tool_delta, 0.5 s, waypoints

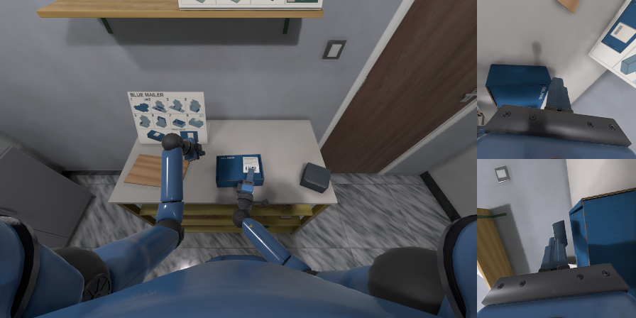R 60 704 419, 22 1 98, -1 100 -1, 0. L -184 688 515, 29 86 42, -18 -38 91, 0. Base. Head 0 55. Camera 1628, 0 82 57, 100 0 0

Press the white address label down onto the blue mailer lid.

R463499505501493500499 L500500500 B500500500 E500500
